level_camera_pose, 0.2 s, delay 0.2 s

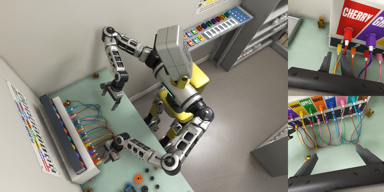R -164 1055 536, -41 87 -28, -56 0 83, 110. L -173 1184 221, -53 76 -37, -56 0 83, 26. Base. Camera 1277, 4 88 48, 100 -5 0
R459764384459587472444500583110 L457796305447576463444500583026 B500500500

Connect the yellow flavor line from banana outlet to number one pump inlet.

L455797305446576463444500583026
